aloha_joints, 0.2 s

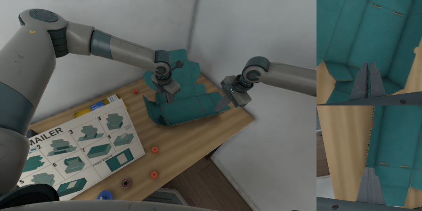R joints 79 53 -93 113 80 -72 -51, 560 -250 913, 6 16 -99, 93 35 11, 0. L joints 93 18 -112 102 82 -58 45, 589 -12 910, 11 -18 -98, -67 -74 6, 5. Torso joints 767. Base. Head 5 53. Camera 130 5 1483, 59 5 -80, 9 -100 0
[1.617, 0.314, -1.957, 1.773, 1.423, -1.006, 0.782, 0.04, 1.373, 0.927, -1.621, 1.965, 1.400, -1.257, -0.889, 0.00, 0.767, 0.000, 0.000, 0.000, 0.089, 0.927]

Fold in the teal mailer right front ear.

[1.564, 0.276, -1.971, 1.688, 1.412, -0.908, 0.377, 0.00, 1.345, 1.046, -1.651, 2.082, 1.284, -1.237, -0.865, 0.00, 0.766, 0.000, 0.000, 0.000, 0.089, 0.927]
